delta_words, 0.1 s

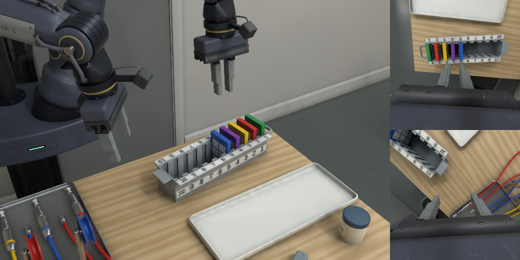R -146 486 643, 16 99 4, -13 6 -99, 66. L 64 460 816, 8 99 -12, -86 1 -51, 19. Camera 1486, 0 58 82, 100 0 0

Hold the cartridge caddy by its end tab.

R right 15 down 7 away 6 ccw 9 tipright 1 L right 20 down 11 away 7 tipnear 1 ccw 2 tipright 1
